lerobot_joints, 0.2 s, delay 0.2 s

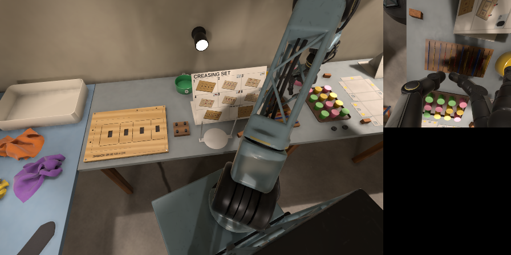R joints 48 44 -18 93 18 46 -65, 413 -626 189, 0 1 -100, 99 -15 0, 6, tips 0 -16 176, 30 125 157, 0 14 178, -30 125 157. Torso joints 584. Base. Head -25 56. Camera 4 172 923, 50 -23 -83, -42 -91 0
{"j1.pos": 48.0, "j2.pos": 43.5, "j3.pos": -18.2, "j4.pos": 93.3, "j5.pos": 17.5, "j6.pos": 46.4, "j7.pos": -65.3, "grip.pos": 4, "thumb_x.pos": 0.0, "thumb_y.pos": -15.5, "thumb_z.pos": 175.7, "index_x.pos": 30.3, "index_y.pos": 124.7, "index_z.pos": 156.8, "middle_x.pos": 0.0, "middle_y.pos": 13.6, "middle_z.pos": 178.0, "ring_x.pos": -30.3, "ring_y.pos": 124.7, "ring_z.pos": 156.8, "t1.pos": 583.9, "forward.pos": 0.0, "left.pos": 0.0, "turn_left.pos": 0.0, "pan.pos": -25.1, "tilt.pos": 56.3}

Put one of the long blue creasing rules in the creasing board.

{"j1.pos": 45.8, "j2.pos": 49.5, "j3.pos": -18.5, "j4.pos": 87.1, "j5.pos": 19.6, "j6.pos": 46.4, "j7.pos": -57.4, "grip.pos": 4, "thumb_x.pos": 0.0, "thumb_y.pos": -15.4, "thumb_z.pos": 175.8, "index_x.pos": 30.3, "index_y.pos": 124.5, "index_z.pos": 157.1, "middle_x.pos": 0.0, "middle_y.pos": 13.1, "middle_z.pos": 178.3, "ring_x.pos": -30.3, "ring_y.pos": 124.5, "ring_z.pos": 157.1, "t1.pos": 584.0, "forward.pos": 0.0, "left.pos": 0.0, "turn_left.pos": 0.0, "pan.pos": -25.0, "tilt.pos": 56.3}
